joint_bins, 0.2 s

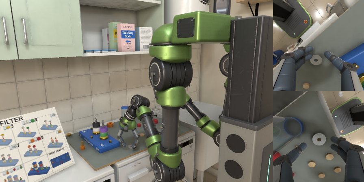R joints -16 -3 136 -25 -99 -151, 432 -168 62, 0 -1 -100, -91 41 0, 64, tips 0 -41 145, 12 40 147, -12 40 147. L joints -16 -5 136 -34 -106 -137, 405 188 53, -2 -2 -100, 72 70 -3, 30, tips 0 24 145, 12 -23 147, -12 -24 147. Torso joints 566. Base. Camera -416 737 546, 79 -58 -21, -60 -80 -3

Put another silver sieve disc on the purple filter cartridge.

128 128 128 128 128 128 131 128 128 128 128 128 128 128 128 128 114 135 122 121 120 137 62 128 128 128 128 128 128 128 128 128 128 128 128 128
